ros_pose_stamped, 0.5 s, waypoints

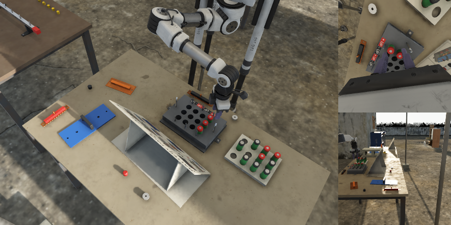R 642 118 931, 0 0 -100, 87 50 0, 38. Base. Camera 1340 180 1839, -54 -22 -81, -42 91 3
pose: {position: {x: 0.6417, y: 0.1178, z: 0.9308}, orientation: {x: 0.501, y: 0.865, z: -0.002, w: 0.001}}
gripper: {position: 0.0378}
base: {forward: 0.0000, left: 0.0000, turn_left: 0.000}

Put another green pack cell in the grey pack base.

pose: {position: {x: 0.6823, y: 0.2240, z: 0.9337}, orientation: {x: 0.501, y: 0.866, z: -0.002, w: 0.000}}
